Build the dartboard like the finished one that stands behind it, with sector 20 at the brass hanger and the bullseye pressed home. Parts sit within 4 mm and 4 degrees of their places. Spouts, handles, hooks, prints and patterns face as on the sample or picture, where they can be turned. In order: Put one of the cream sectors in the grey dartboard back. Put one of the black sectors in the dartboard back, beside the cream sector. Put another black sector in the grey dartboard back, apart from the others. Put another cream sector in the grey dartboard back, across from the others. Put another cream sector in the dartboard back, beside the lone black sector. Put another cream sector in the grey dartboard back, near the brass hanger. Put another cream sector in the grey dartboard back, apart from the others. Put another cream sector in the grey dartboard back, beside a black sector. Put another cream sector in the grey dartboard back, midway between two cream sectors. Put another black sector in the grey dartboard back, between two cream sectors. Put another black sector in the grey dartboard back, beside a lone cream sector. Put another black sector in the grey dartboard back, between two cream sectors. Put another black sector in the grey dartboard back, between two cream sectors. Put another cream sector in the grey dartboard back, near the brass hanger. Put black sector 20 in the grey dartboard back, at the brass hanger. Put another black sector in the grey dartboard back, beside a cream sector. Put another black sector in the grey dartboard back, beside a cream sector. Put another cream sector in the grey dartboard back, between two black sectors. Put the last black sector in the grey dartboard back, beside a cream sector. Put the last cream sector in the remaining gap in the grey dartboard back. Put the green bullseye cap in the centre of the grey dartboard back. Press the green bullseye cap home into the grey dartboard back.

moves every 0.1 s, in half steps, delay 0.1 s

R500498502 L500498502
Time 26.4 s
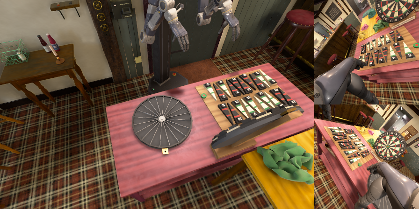C554 R537647470500600500567500425096t515488623i521606624m504606625r487607622l472604602e483658514 L619651497500600500433500575096t515512623i521394624m504394625r487393622l472396602e594657569

B501501498
R498500502 B502503492
L500500504 B504505484
B506508476
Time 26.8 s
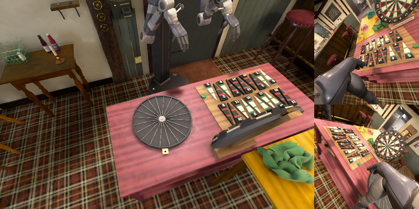C554 R535647470500600500565500424096t515488623i521606624m504606625r487607622l472604602e482658515 L618651495500600500435500576096t515512623i521394624m504394625r487393622l472396602e595657568

B508511468
B509514461
B511516454
B513517448
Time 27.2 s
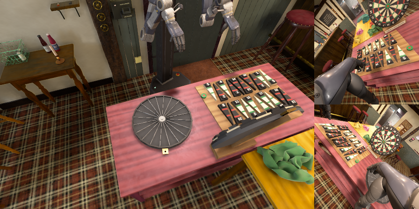C554 R531647471500600500557500418096t515488623i521606624m504606625r487607622l472604602e482658520 L616651487500600500443500582096t515512623i521394624m504394625r487393622l472396602e599657563

B515519442
B517521437
B518523432
B519524428
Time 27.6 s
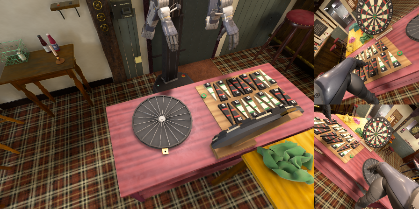C554 R522647473500600500541500409096t515488623i521606624m504606625r487607622l472604602e484658530 L609651474500600500460500591096t515512623i521394624m504394625r487393622l472396602e606657551

R502498504 B519525425
B520525422
B521526421
B521526420
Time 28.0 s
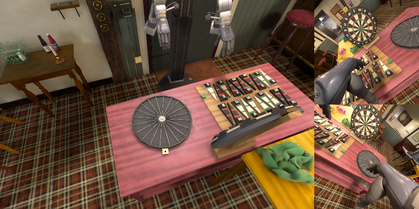C554 R511647479500600500515500401096t515488623i521606624m504606625r487607622l472604602e490658545 L595651457500600500485500599096t515512623i521394624m504394625r487393622l472396602e613657530

B521526420
B521526420
B521526421
B520525424
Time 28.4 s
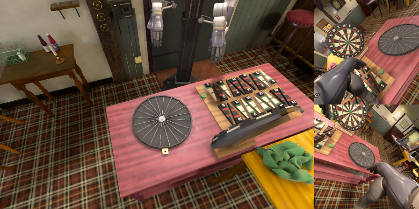C554 R503647487500600500490500401096t515488623i521606624m504606625r487607622l472604602e498658557 L578651445500600500510500599096t515512623i521394624m504394625r487393622l472396602e614657511

B519524427
B518523431
B517522435
B515520440
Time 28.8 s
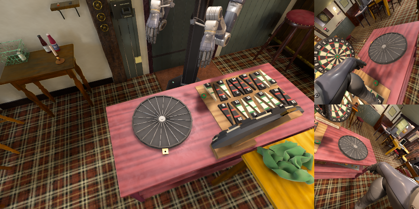C554 R497647495500600500468500405096t515488623i521606624m504606625r487607622l472604602e508658564 L561651438500600500532500595096t515512623i521394624m504394625r487393622l472396602e611657495

B513518446
B512516453
B511514459
B509511466
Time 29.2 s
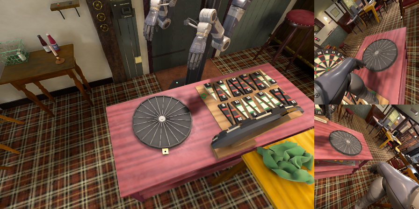C554 R494647502500600500454500411096t515488623i521606624m504606625r487607622l472604602e515658569 L549651435500600500546500589096t515512623i521394624m504394625r487393622l472396602e607657484

B506509473
B504506481
B503504489
hold
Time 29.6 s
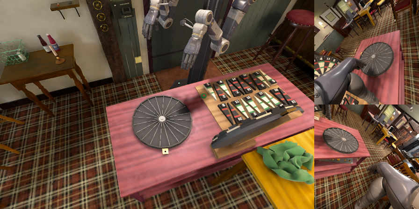C554 R493647505500600500449500414096t515488623i521606624m504606625r487607622l472604602e519658570 L543651435500600500551500586096t515512623i521394624m504394625r487393622l472396602e604657480

hold
hold
R502504502e498504500 L502504502
R502516502e498518500 L502516502e500516500
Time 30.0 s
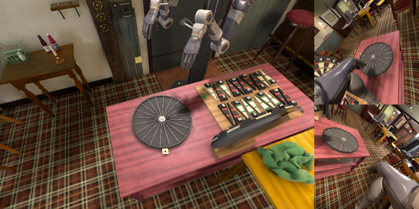C554 R493647505500600500449500414096t515488623i521606624m504606625r487607622l472604602e519658570 L543652435500600500551500586096t515512623i521394624m504394625r487393622l472396602e605657480

R502530502e498532500 L502530500e500532498
R502544502e510544497 L502544500e502540502
R502554500e529550493 L502552502e507546505
R504546500e518546496 L502546502e504542504
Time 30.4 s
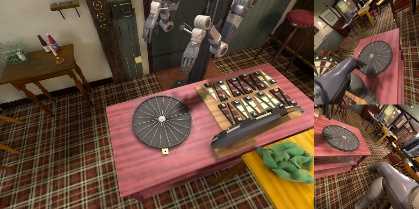C554 R493655505500600500449500414096t515488623i521606624m504606625r487607622l472604602e520665570 L543660435500600500551500586096t515512623i521394624m504394625r487393622l472396602e605663480

R504536502e500538500 L504536502e500538500
R502534502e494536501 L502534502e498538498
R502538502e498540500 L502538502e498538498
R502538502e496540500 L502538500e498540498
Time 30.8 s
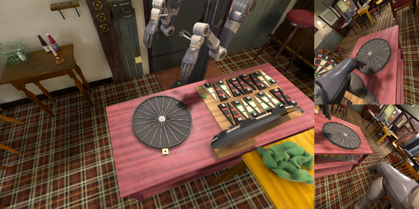C554 R493666505500600500449500414096t515488623i521606624m504606625r487607622l472604602e523677569 L543670435500600500551500586096t515512623i521394624m504394625r487393622l472396602e606675481

R502538502e498540500 L502538500e498540498
R502538502e494538503 L502536502e498538498
R502528502e473532507 L502528502e493536495
R502514502e469516508 L502512502e491522493
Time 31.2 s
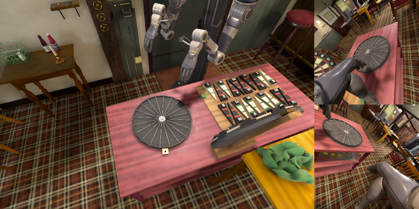C554 R493673505500600500449500414096t515488623i521606624m504606625r487607622l472604602e522684569 L543678435500600500551500586096t515512623i521394624m504394625r487393622l472396602e606681481

Re486504504
hold
hold
hold
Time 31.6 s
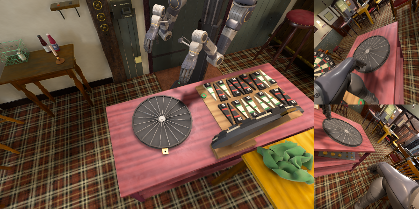C554 R493674505500600500449500414096t515488623i521606624m504606625r487607622l472604602e518686570 L543678435500600500551500586096t515512623i521394624m504394625r487393622l472396602e604684480

hold
hold
L502500500i501500500r500513502l500503502
Li502500500m501500500r501546492l502524507
Lm502500500r502561468l506556494
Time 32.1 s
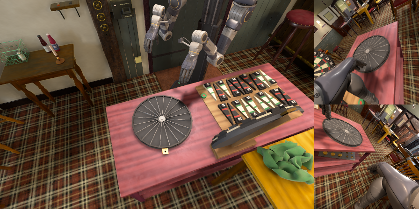C554 R493674505500600500449500414096t515488623i521606624m504606625r487607622l472604602e519686570 L543679435500600500551500586096t515512623i522395624m504394625r488411623l472402606e604684480

R502498500 Li502500500r502551450l507561465
Lr501521456l504539454
Lr501505475l502511464
Ll500500488
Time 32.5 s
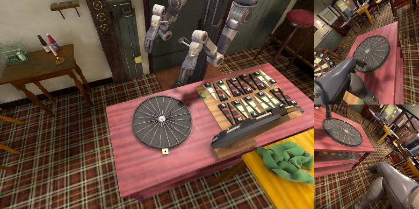C554 R493674505500600500449500414096t515488623i521606624m504606625r487607622l472604602e518686570 L543679435500600500551500586096t515512623i524395624m506394625r489460571l478462565e604684480

Lt500499501i500503501m500502500r501500496l501499494
L506504499t500490501i500513501m500510500
L509512495t500489501i500514501m500512500
L521522488500502500500t500485501i500512500m500512500r500500499
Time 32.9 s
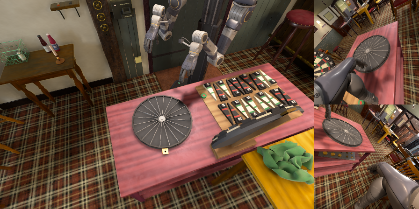C554 R493674505500600500449500414096t515488623i521606624m504606625r487607622l472604602e518686570 L544679434500600500551500586090t515507624i524403626m506400625r490460567l479461560e605684480

L532530478500504500500t500487500i500510499m500512500
L543534469500506502500t500487500i500511500m500512500
L554536460500506502500t500487500i500512500m500512500
L567532452498506500500t500489500i500505500m500512500
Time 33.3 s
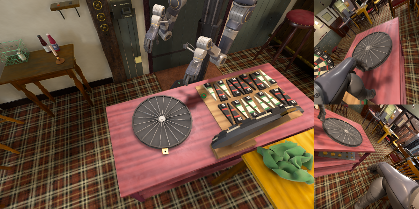C554 R493674505500600500449500414096t515488623i521606624m504606625r487607622l472604602e518686570 L553688427500600501555500584056t515489624i524419625m506417625r490460566l479461559e613688484

L574526445498508500500t500497500i500505500m500505500
L578518443500510500500t500498500i500504500m500505500
L582508442500510500500t500501500i500501500m500501500
L582502442500508500500t500489498i499505499m500506498r500500499l500500499
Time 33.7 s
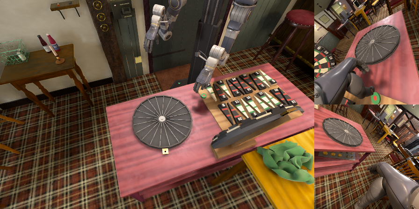C554 R493674505500600500449500414096t515488623i521606624m504606625r487607622l472604602e518686570 L567692416500600500560500580045t515484624i524424625m506424625r490460566l479461559e618689485

L582500444500508500500t500497500i500501500m500501500r499500500l500500501
L582498446500510500500t500489498i500507499m500506499r500500499l500500499
L582498446500510500500t500503501i500499501m501499501
L583500448498510500500r500500501l501500500
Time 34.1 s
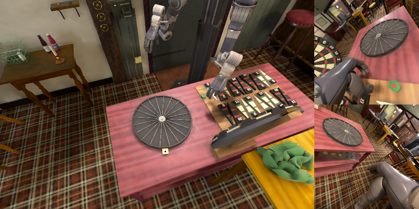C554 R493674505500600500449500414096t515488623i521606624m504606625r487607622l472604602e518686570 L586692403500600501565500576033t515476623i524428625m506428625r490460565l479461559e619688480

L585500450498510500500m500497501r500500501l500500501
L587498454500512498500i500499500
L589498455500512498500
L590500457500512500500
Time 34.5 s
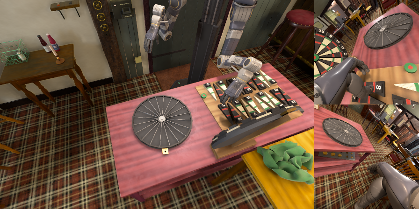C554 R493674505500600500449500414096t515488623i521606624m504606625r487607622l472604602e518686570 L607692390500600500572500569040t515481625i523426626m506426626r490460566l478461560e621684468

L590500461500512500500
L593498467498512500500
L595498471498512500500
L596498479500512498500
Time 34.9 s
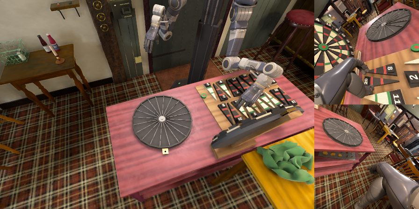C554 R493674505500600500449500414096t515488623i521606624m504606625r487607622l472604602e518686570 L628692381499600500579501562040t515481625i523426626m506426626r490460566l478461560e628678457

L597498485500514498500
L596500491500514500500
L596500497500514500500
L599504503500516498500
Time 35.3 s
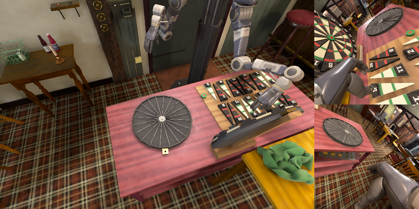C554 R493674505500600500449500414096t515488623i521606624m504606625r487607622l472604602e518686570 L647692379499600500584500554040t515481625i523426626m506426626r490460566l478461560e636673450

L598510509500516498500
L590520512498514500500
L578528515498512500500
L562534515500510498500
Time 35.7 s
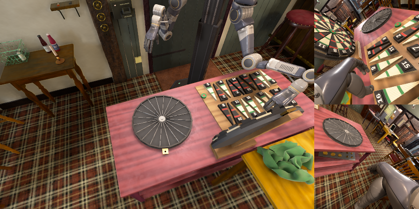C554 R493674505500600500449500414096t515488623i521606624m504606625r487607622l472604602e518686570 L670697380499600500590501543040t515481625i523426626m506426626r490460566l478461560e652664446

L548536511500508498500
L531530508500506500500
L519524506
L511514505
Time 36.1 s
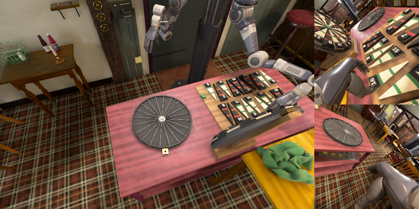C554 R493674505500600500449500414096t515488623i521606624m504606625r487607622l472604602e518686570 L677704382499600500592501539040t515481625i523426626m506426626r490460566l478461560e657662447

L504506504
hold
hold
hold
hold
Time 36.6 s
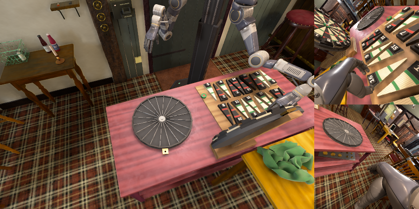C554 R493674505500600500449500414096t515488623i521606624m504606625r487607622l472604602e518686570 L678705382499600500592500539040t515481625i523426626m506426626r490460566l478461560e658661447

hold
L498496502
L496496502
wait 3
L498504504500502498500
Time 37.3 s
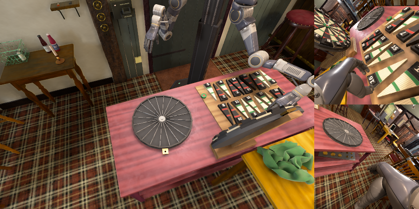C554 R493674505500600500449500414096t515488623i521606624m504606625r487607622l472604602e518686570 L678705382499600500592500539040t515481625i523426626m506426626r490460566l478461560e658661447

L496510504
L496514504
L498516504
L500514504
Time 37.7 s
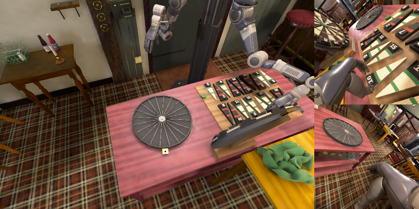C554 R493674505500600500449500414096t515488623i521606624m504606625r487607622l472604602e518686570 L677708382500600500593500538040t515481625i523426626m506426626r490460566l478461560e657663448

L500508502
L500504502498500500500
hold
hold
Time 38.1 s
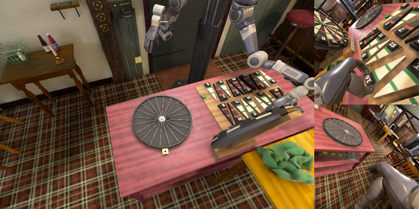C554 R493674505500600500449500414096t515488623i521606624m504606625r487607622l472604602e518686570 L678710382500600500593500538040t515481625i523426626m506426626r490460566l478461560e657663448

L498498502
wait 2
Lt500495500i500505500m500505500
Lt500494500i500506500
Li500506500m500505500
Lt500495500i500506500m500506500
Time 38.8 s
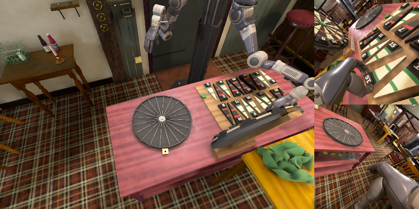C554 R493674505500600500449500414096t515488623i521606624m504606625r487607622l472604602e518686570 L677710382500600500593500538033t515477625i523429626m506429626r490460566l478461560e657663448

L500498502t499500500i500501500
Lt500499499i500502499m500501499
Lt501489497i500505498m500503498r500500499l501500499
Lt502480495i499509498m500507497r500500497l501500497
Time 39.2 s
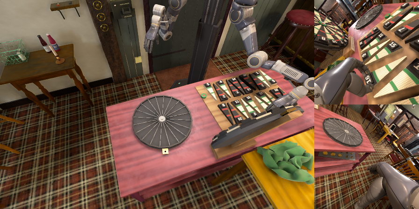C554 R493674505500600500449500414096t515488623i521606624m504606625r487607622l472604602e518686570 L677710382500600500593500538030t515477625i524433625m506432625r490460566l478461560e657663448

Lt502475493i499512497m500510496
L498492502t502477493r500500497l501500497
L498486502m499511496r500500497l501500497
L500476502r500500497
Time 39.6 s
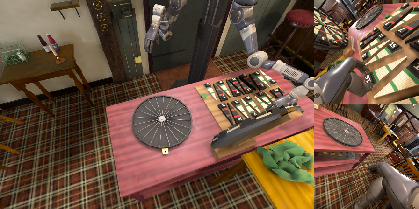C554 R493674505500600500449500414096t515488623i521606624m504606625r487607622l472604602e518686570 L677709382500600500593500538026t515474624i524433625m506432625r490460562l479461556e657663448

L498468502r500500497l500500498
L494460503500498500500i498513496m500511496r500500497l500500498
L488456503500496500500
L478458503500490500500
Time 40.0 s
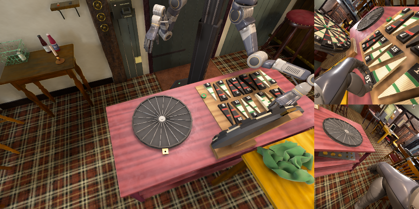C554 R493674505500600500449500414096t515488623i521606624m504606625r487607622l472604602e518686570 L676701382500600500592500539026t515474624i524433625m506432625r491460559l479461553e656663447

L466466504500484502500r500499498l500499499
L452474504500480502500
L440482503500476500500
L428490504502470500500r499499499l500499499
